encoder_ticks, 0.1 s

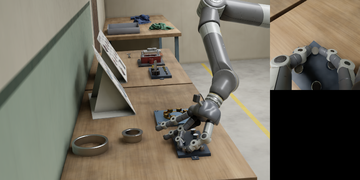R joints -8 72 54 107 43 -50 28, 515 557 33, 49 59 -64, 78 -63 2, 17, tips 0 -21 177, 30 125 157, 0 19 179, -30 124 157. Torso joints 818. Base. Camera 434 1893 612, 18 -95 -27, -98 -17 -6
1958,2870,2665,3267,2537,1481,2370,17,0,-21,177,30,125,157,0,19,179,-30,124,157,818,0,0,2048

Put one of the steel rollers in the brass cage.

1958,2868,2665,3267,2539,1483,2368,0,0,-8,170,30,118,163,0,-2,169,-30,118,162,818,0,0,2048
